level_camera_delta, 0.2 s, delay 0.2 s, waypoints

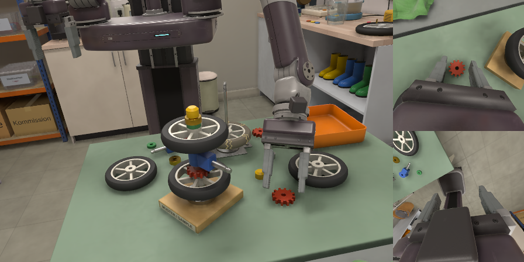R -366 133 763, 0 100 0, -99 0 13, 94. L 135 358 459, -22 76 -61, -94 1 35, 53. Camera 394, -4 45 89, 100 9 0

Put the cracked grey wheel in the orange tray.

R499500500500500500500 L483427540501500500500
